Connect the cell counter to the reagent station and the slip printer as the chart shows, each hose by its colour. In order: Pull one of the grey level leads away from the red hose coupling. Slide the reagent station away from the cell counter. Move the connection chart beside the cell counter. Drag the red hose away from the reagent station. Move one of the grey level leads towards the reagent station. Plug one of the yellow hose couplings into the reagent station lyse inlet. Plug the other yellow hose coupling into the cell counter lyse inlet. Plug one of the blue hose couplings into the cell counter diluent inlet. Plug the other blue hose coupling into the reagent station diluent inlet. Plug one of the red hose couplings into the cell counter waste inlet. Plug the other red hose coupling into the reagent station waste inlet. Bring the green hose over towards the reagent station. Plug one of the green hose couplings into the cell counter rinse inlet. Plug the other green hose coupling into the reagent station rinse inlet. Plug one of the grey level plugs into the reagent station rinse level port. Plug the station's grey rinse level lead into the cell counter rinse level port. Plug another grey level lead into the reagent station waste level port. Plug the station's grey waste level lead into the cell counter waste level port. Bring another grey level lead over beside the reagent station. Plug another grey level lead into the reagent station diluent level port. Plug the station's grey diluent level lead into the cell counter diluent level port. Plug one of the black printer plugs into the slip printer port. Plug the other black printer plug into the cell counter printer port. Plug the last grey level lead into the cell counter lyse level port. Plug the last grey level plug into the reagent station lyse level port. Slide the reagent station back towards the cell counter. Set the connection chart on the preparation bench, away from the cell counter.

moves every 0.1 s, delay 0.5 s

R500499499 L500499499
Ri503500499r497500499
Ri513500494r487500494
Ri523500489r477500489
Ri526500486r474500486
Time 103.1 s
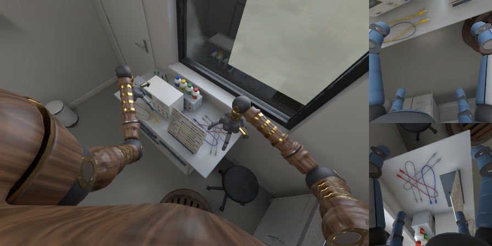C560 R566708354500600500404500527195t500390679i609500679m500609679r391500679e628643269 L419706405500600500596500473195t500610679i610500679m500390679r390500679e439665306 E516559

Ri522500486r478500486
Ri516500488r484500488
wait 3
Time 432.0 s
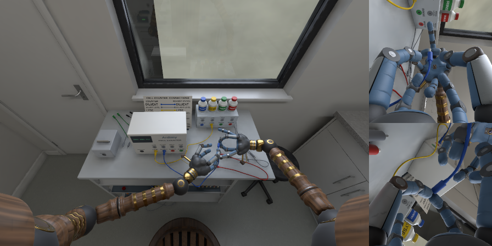C551 R554699374404519521484403516000t500491663i616500677m500509663r384500677e631652261 L542696357566510574448435555055t500538679i538500679m500463679r462500679e401669265 E500550

L514498507t500499500i499500500m500501500r501500500
L508498503t500503501m500496502
Lt500506503i509500504m500489505e506502497
Lm500492503
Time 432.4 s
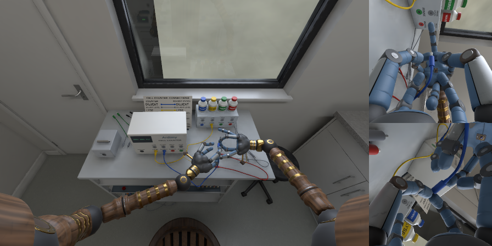C551 R554699374404520521484403516000t500491663i616500677m500509663r384500677e631652261 L547698363567509573448436556044t500532679i532500679m500468679r467500679e408671265 E500550

hold
Lm500497501
Lt500497500i498500501m500503500r502500501
L500499498t500494500i496500500m500507499r504500500
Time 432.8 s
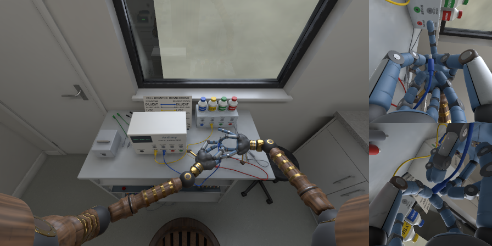C551 R553699374404519521484403516000t500491663i616500677m500509663r384500677e630652261 L551698365567509573448435556042t500531679i530500678m500470679r470500678e413672265 E500550

L501499498i495500500m500508499r505500500
Lt500494500i494500500m500507499r506500500
Lt500494500i495500500m500506500r505500500
Lt500494500i495500500m500506500r505500500
Lt500494500i494500500m500506500r506500500
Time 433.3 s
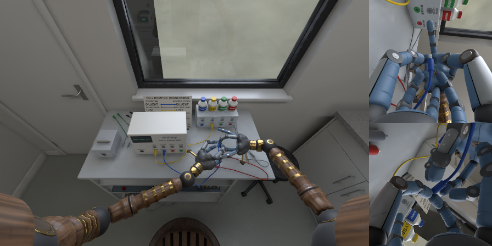C551 R553699374404519521484403516000t500491663i616500677m500509663r384500677e630652261 L551698365567509573448435556043t500530679i531500679m500467680r469500679e413673265 E500550

Lt500494500i494500500m500506500r506500500
Lt500494500i494500500m500506500r506500500
Lt500500499i494500499m500506499r506500499
Lt500501499i494500499m500507499r506500499
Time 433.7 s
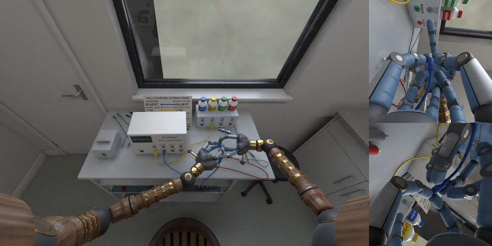C551 R553699374404519521484403516000t500491663i616500677m500509663r384500677e630652261 L552698365567509573448435556027t500522679i525500679m500475679r476500679e414673265 E500550

Li499500500m500506500r506500500
Lt500498499i498500499m500501499r501500499
R498499499 Lt500494498i492500496m500506496r506500496
L499499499t500490496i486500493m500511493r512500493
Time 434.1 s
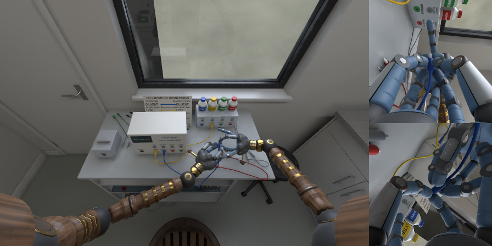C551 R554699374404520521484403516000t500491663i616500677m500509663r384500677e630652261 L551698365567509574448435555015t500517680i519500679m500482680r482500679e414673265 E500550

Rt500510492m500484487 Li488500494m500511494r511500494
R499499500t500501499m500498499 Li488500494m500511494r511500494
Rt500499500m500501500 Lt500491495i486500492m500512493r512500493
Rt500498500m500502500 Lt500490494i485500491m500514492r514500492
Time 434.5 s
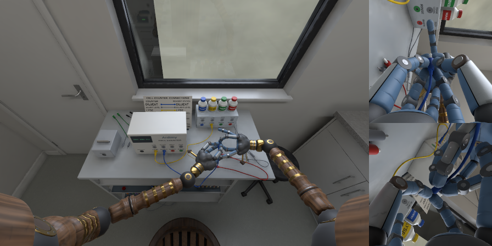C551 R553699374404519521484403516000t500491663i616500677m500509663r384500677e630652261 L551698365567509574448435555012t500518679i517500679m500486679r485500679e414673265 E500550

Rt500497500m500503500 Lt500489494i484500491r515500492
Rt500497500m500503500
Rt500494500i511500494m500506500r489500494 Lt500493496i489501494m500510494r510500494
Rt500494500i517500491m500504500r483500491
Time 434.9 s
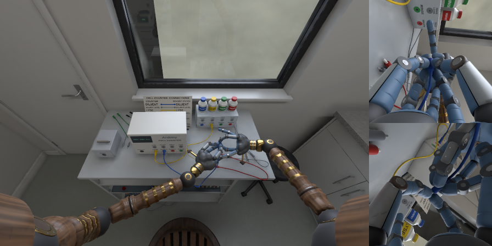C551 R553699374404519521484403516000t500491663i616500677m500510663r384500677e630652261 L551698365567509574448435555010t500517679i516500679m500486679r486500679e414673265 E500550

Rt500496500i523500485r483500490
Rt500499500i517500488r484500489 Lr510500495
Rt500501500i513500490r486500489
R500499501i508500493r489500491
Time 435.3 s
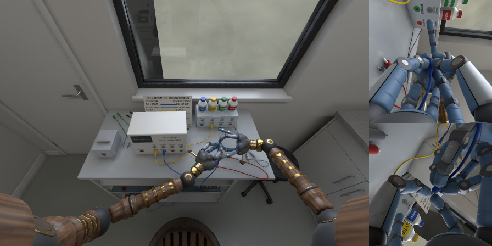C551 R553699374404519521484403516007t500487663i617500676m500513662r383500676e630652261 L552698365567509574448435555010t500516679i516499679m500486678r486500678e414673264 E500550

R501499503i505500496
R503499505i503500498r496500497
R509498505
R516497500e506495503
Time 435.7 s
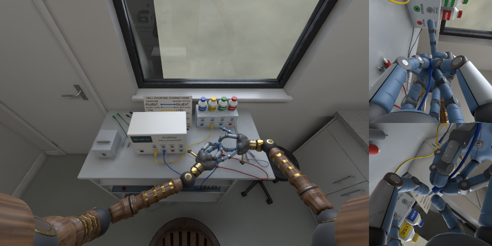C551 R553699374404519521484403516013t500483663i640500662m500516663r362500664e630652261 L551698365567509573448435556010t500516679i516499679m500486678r486500678e414673265 E500550

R520489496500500499500e513489497 L498496494501499501500
R522474497499500495500e522481495 L497489485502498505500
R517461500497500490500e530471497 L495482478503497510500
R507454504496500488500e534463504 L493478473504497514500t500491496i487501493m500512494r511500494
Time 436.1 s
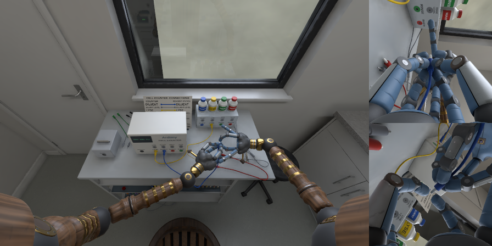C551 R556699376404519521484403516012t500484663i646500657m500516663r354500657e630652263 L551698365567509574448435556010t500516679i516499679m500486678r486500678e414673264 E500550

R499451507496501486500e535456511 L490480481505496516500t500490495i485501492m500513493r513500493
R495451509496501485500e534450518 L485487500505496517500i484501492m500514492r514500492
R493453511496500485500e530445526 L483494516505496517500t500490494i484501491
R491456514496500485500e524442533 L485498523504497517500
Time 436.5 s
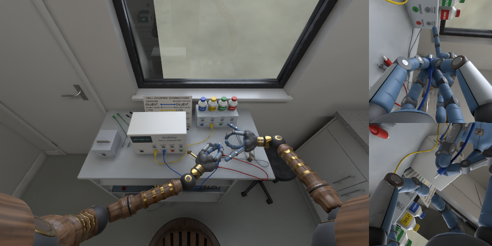C551 R564689376406527521476405518012t500484663i646500658m500516663r354500657e639644261 L550694360564512576452430552010t500516679i516499679m500486678r486500678e409671268 E500550

R489460517496501484500e517440539 L488501524504497517500
R487464520497501484500e508440546 L489502524504497517500
R484469524497500485500e499442550 L490503523504497517500
R482475528496501485500 L490504523504497518500
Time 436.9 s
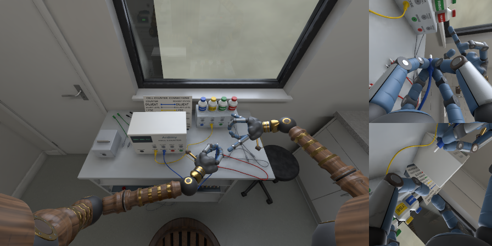C551 R564669381415549519456414525012t500484663i646500658m500516663r354500657e655621269 L544688359556522580468416545010t500516679i516499679m500487678r486500678e404667276 E500550

R481481531496501484500 L491505523504497518500
R480486533496501484500e473453557 L492506523504497517500
R480490534497501484500e466456556 L493506523503497517500
R479494534497501483500 L494507523503497517500
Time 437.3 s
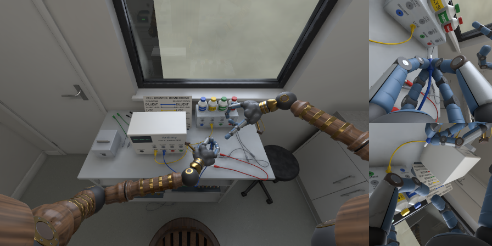C551 R559655390429569516437428530012t500484663i646500658m500516663r354500657e659595287 L539690370545530584490408539010t500516678i516499679m500487678r486500678e406664284 E500550

R478496535497501483500 L495507522503497517500
R478499536497501483500e446474550 L496508523503498517500
R478500537497502484500e440478548 L497509524502498518500
R477501539497502483500 L497511525502498518500
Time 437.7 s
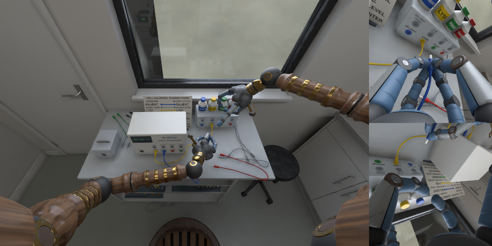C551 R551649404448584512422447535012t500484663i646500658m500516663r354500657e648573311 L536693381533536587514407534010t500516678i516499679m500487678r486500678e412661293 E500550

R476505540497501483500 L497512525502498517500
R476510540498501484500 L497516526501498517500
R478518535498501486500e426522529 L498520526501498517500
R484529525499501487500 L499526525501499516500
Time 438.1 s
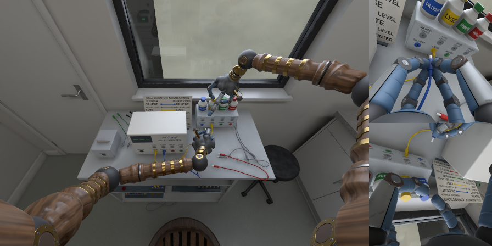C551 R543648420470595508413469538012t500484663i646500658m500516663r354500657e625561332 L534697391519540590537413531010t500516678i516499679m500487678r486500678e420657302 E500550

R491535514499501490500 L499529520501499513500
R497529505 L498527512
R501520498 L499519504
R502509496 L499508500
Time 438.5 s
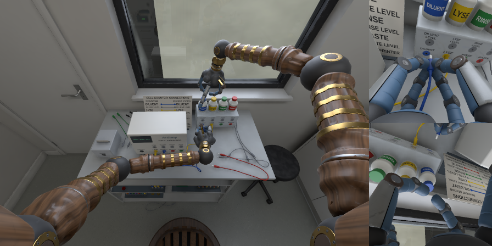C551 R534653437492600503409491541012t500484663i646500658m500516663r354500657e594563347 L533705403505541591558425531010t500516678i516499679m500487678r486500678e432652311 E500550

Lt500491495i487501492m500512493r512500493
L499499498499500500500t500493497i489501494m500510495r510500495
L499500499
hold
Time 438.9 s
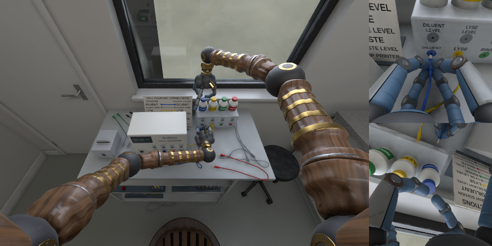C551 R531666441501600501409500541012t500484663i646500658m500516663r354500657e581572350 L532717410500541591566432531009t500516679i516499679m500487678r486500678e441651313 E500550

Lt500492496
hold
R499500498t500501499m500498499 L500499500501500500500
R500504497500500499500t500506495i498500502m500490493r504500504 L502500505502500500500
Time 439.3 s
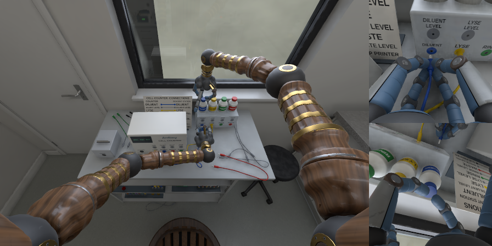C551 R532666441501600502409500541012t500484663i646500658m500516663r354500657e582572350 L532718410500541591566432531010t500516679i516499679m500487678r486500678e441651313 E500550

R500507496t500501499i500500499m500498499r500500501 L502500507502500500500
R501508496t500506496i498500502m500490493r504500504 L500500506
R501507496t500498503i501500499m500504504r499500499 L500500504
R500506497t500501500i502500498m500497499r500500499 L499501504
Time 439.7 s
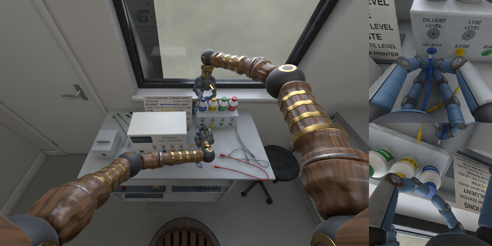C551 R532667441501600502409500542012t500484663i646500658m500516663r354500657e582572350 L532718410500541591566432531010t500516679i516499679m500487678r486500678e441651313 E500550

R499506498t500506496i499500501m500490493r502500501 L499501504
R499510498t500504498i493500506m500492495r508500506 L499500505
R498512499t500504499i491500507 L499499506i488501494m501511494r511500494
R498514499i491500507r508500506 Lt500491495i486501493m501513493r513500493
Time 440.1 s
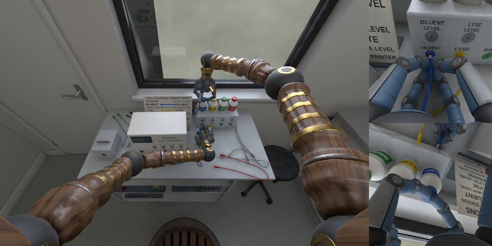C551 R532670440501600502409500542000t500489659i643500661m500508658r357500660e582574350 L533718413500540592566431530010t500516679i516499679m500487678r486500678e443650314 E500550

R498515499t500505499i493500505m500493496r508500506 Lt500490495i485501492m501514492r514500492
Rt500506498i495500504m500490494r508500505 Lt500489494i484501491m501515491r515500491
R497515499t500508497m500487491r508500505
Rt500509496m500486490r508500505 L499501502
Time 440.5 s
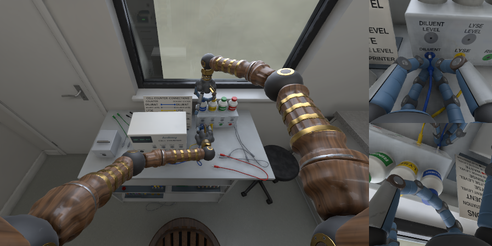C551 R533671441501600502409500542000t500490656i638500665m500505655r362500664e581576351 L533718416499539592566431530010t500516679i516499679m499486679r486500679e445649316 E500550

Rt500510496m500484489r508500505
Rt500511495m500484488r509500505 L499500503
Rr508500504 L499499505
L498499507
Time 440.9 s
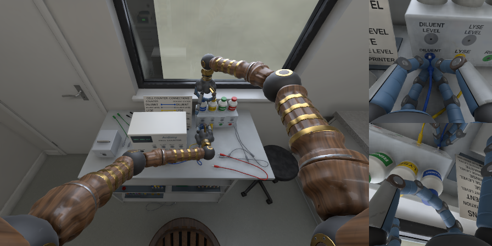C550 R533672442501600503409500542000t500491655i630500670m500505654r371500670e581576352 L533718417499539592566431530009t500516679i515498679m499487678r486500678e445649317 E500550

Rr504500502 L498500508
L498500508
hold
hold
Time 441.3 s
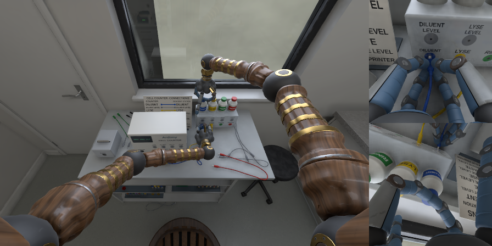C550 R533671442501600503409500542000t500491655i628500672m500505654r379500675e581576352 L533718417500539592566431530009t500515679i515498679m499487678r486500678e445649317 E500550

hold
Lt500487492i480502488m501520488r519500488
L498500505t500477485i466502476m501533476r533500476
L498500509t500467476i454502461m501545461r545500461
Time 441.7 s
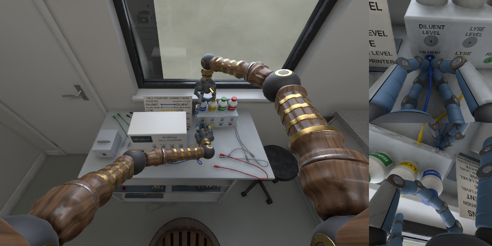C550 R533671442501600503409500542000t500491655i627500672m500505654r384500677e581577352 L533718418500539592566431530009t500515679i515498679m499487678r486500678e445649318 E500550

L497500513t500468475i454502460m501545460
L496501516t500468476
L496501518500500500500r544501461
Rt500510496m500485489 L496501516
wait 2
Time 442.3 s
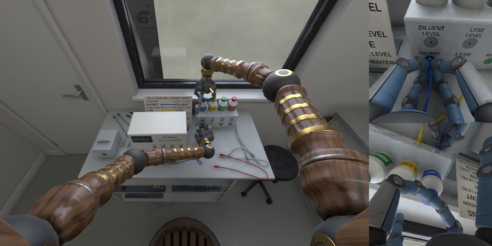C550 R533671443501600503409500542000t500491655i627500672m500505654r384500677e580577353 L533718419500539592567431529007t500513677i514496678m498487678r487499678e446648318 E500550

L496501512
L497501509
L497501506
L497501503
L498501500
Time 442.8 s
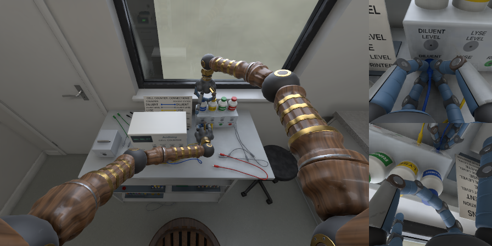C550 R533671443501600503409500542000t500491655i627500672m500505654r384500677e580577353 L533718421500539592567431529006t500512676i513494677m496486678r487499678e446648319 E500550

L499501497
L499501494
hold
hold
Rt500510495 Lt500470478i457504463m504545461r544501462
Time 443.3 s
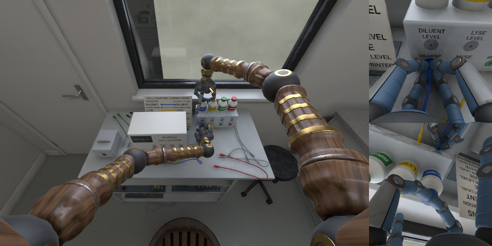C550 R532671442501600502409500542000t500491655i627500672m500505654r384500677e580577352 L533718420500539592567431529006t500512677i513495677m496487678r487499678e446648318 E500550

Rt500505498i505500496m499491494r492500496 Lt500482486i470504476m504531475r530501475
Rt500496504i514500490m499505503r483500491 Lt500506497i499504494m504501493r501501493
Rt500489507i513500490m499515508r473500482 Lt500522501i522504501m503478500r478500500
Rt500488509m499518511r478500485 Lt500525503i526504502m503473502r474499502
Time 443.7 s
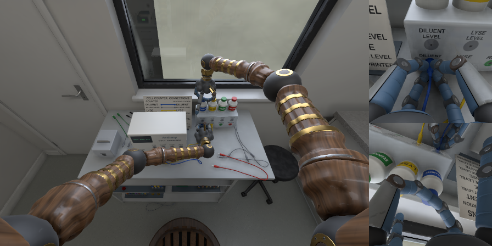C551 R532671442501600502409500542000t500491655i627500672m501505654r384500677e581576352 L533718420500538592567431529006t500513677i513495677m496487678r487499678e445648317 E500550

Rt500487511m499521513r486500489 L500499495t500521503i528503504m502472504r472499504
Rt500486513m500523515r493500494 Lt500508501i512501502m501488502r479500502
Rt500485513m500525516 Lt500501500i502500501m500496501r486500501
Rt500487512i510500491m500519514 Lt500498500r492500501
Rt500493507i510500492m500507507r497500497 Lr496499501
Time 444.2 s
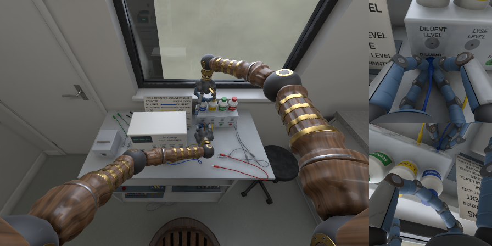C551 R532672442501600503409500542000t500488653i636500666m500507652r361500663e581576351 L533718418500539592567431529038t500531677i527499677m499473677r473500676e445649317 E500550

R500515497t500501502i506500495m500495500r500501500 L500501500t500499500m498498501r498499501
Rt500507498i499500500m500486493r503500503 L500500500r500499501
R500513497t500510496i494500505m500483490r506500505 L500499498m498497501r502498501
R498501498t500507499i493500505m500489494r508500506e494497501 L500496489m498498501r503499501
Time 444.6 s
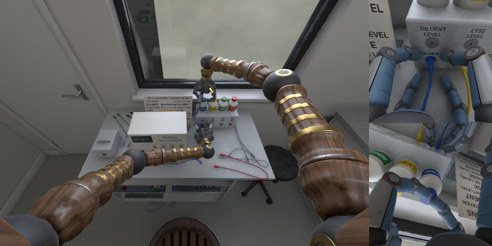C551 R532671442501600503409500542010t500483656i636500666m500514655r358500661e581576352 L533718418500539592567431530056t500539679i539500679m501463678r455501678e445649317 E500550

R499486498t500503503i495500503m500495500r508500506e498489501 L500491477r504499501
R505470496500503500500t500500504i495500503m500502502r507500505 L499485465m500501500r504500500
R515459491500506500500t500490508i514500489m500516510r488500490 L500479456r504500500
R531470485500509500500t500490507i514500490m500517509 L501473455r504500499
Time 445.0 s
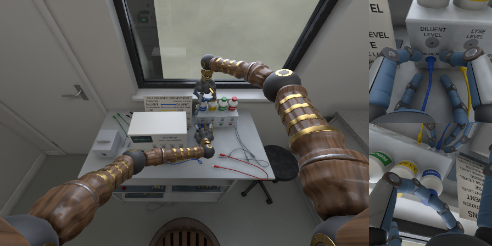C551 R533672442502600503409500542000t500488652i636500666m500504650r361500664e581577351 L533717418500540592567432530056t500538679i538500679m500462679r455500679e444649317 E500550

R543489482500512500500e536492490 L501467460r502501499
R548504480499515501500i505500495m500506503r494500495e537498487 L500462468e496501498
R545511478499516501500e537502485 L497458474e489500500
R538516472499516501500e537504483 L494455478e494500502
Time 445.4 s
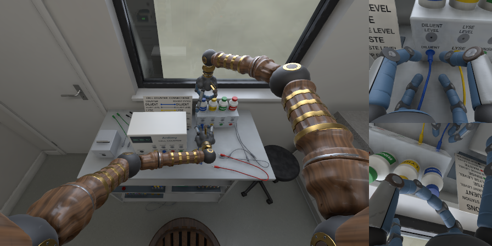C551 R536662439502600502411500546001t500487657i633500668m500508655r367500669e588568348 L534712402500540592566431530057t500538679i538500679m499461679r460499680e438652311 E500550

R531518466499517500500e536503482 L493453480e490496504
R525519461500518500500e533503481 L490452480e496496503
R520520460500518500500e530504481 L487453481e489494505
R516520459499517501500e526506483 L481456483e495494505
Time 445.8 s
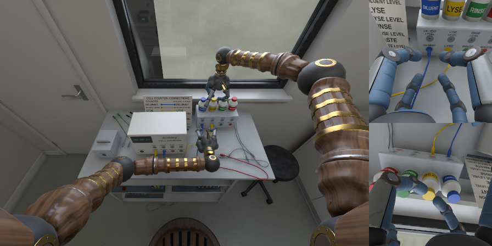C551 R555661431501600502423500563022t500479663i645500658m500521663r354500658e606565343 L533696389500540592567431529056t500538679i538500679m499462679r462500679e430653310 E500550

R513521459499517501500e523507483 L474459486e480492504
R509522459499517501500e521507484 L466464488
R507522458499517500500e519507485 L460468490
R504522457499518500500e518508484 L457473492
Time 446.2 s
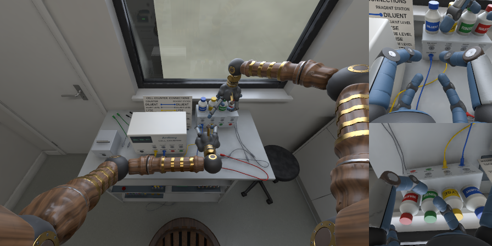C551 R567670416501600502443499582022t500479663i645500657m500521663r354500657e623564334 L529675380500540592567431529056t500538679i538500679m499462679r462500679e425652311 E500550

R500522456499518500500e515511486 L457476493
R494522456499517500500e511511490 L466481495
R486523457499517501500e506513494 L476488497e481496498
R474520463499516501500 L487494499
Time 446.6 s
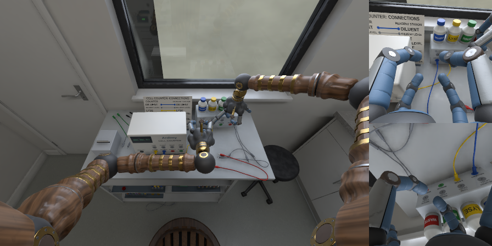C551 R572680398501600501466499594022t500479663i646500657m500521663r354500657e634566326 L516659374501539592567431529056t500538679i538500679m499462679r462500679e413649311 E500550

R463515471500515500500
R456516476499513500500e480521517
R458516481499511500500e478519518 L498499500
R472518488500507500500
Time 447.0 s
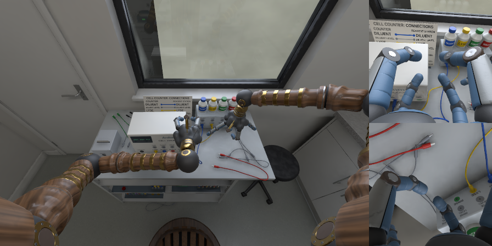C551 R570689380501600500493500600022t500479663i646500657m500521663r354500657e640569320 L502650372500539592567431529056t500538679i538500679m499462679r462500679e400645309 E500550

R487518494500503500500
R497511497
hold
R500499499
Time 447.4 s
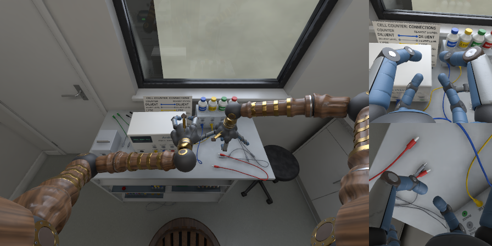C551 R555696370500600500511500599022t500479663i646500657m500521663r354500657e636575324 L501651372500539592567431529056t500538679i538500679m499462679r462500679e399645309 E500550

hold
hold
hold
hold
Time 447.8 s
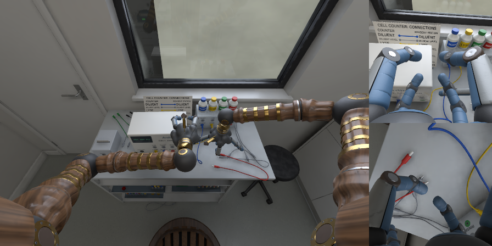C551 R551703367501600499516501599022t500479663i646500657m500521663r354500657e631581327 L501650372500539592567431529056t500538679i538500679m499462679r462500679e399645309 E500550

L499500499
hold
hold
L499499499
hold
